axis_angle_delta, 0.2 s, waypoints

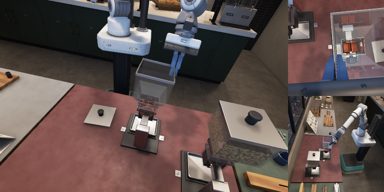R 617 297 314, 41 -10 -91, -13 -99 5, 3. Camera 1063 185 577, -75 4 -66, -6 99 12

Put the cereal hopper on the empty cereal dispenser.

position: 0.6 -0.6 -0.2; rotation: 0.62 0.79 0.01 2.8; gripper: 0.0
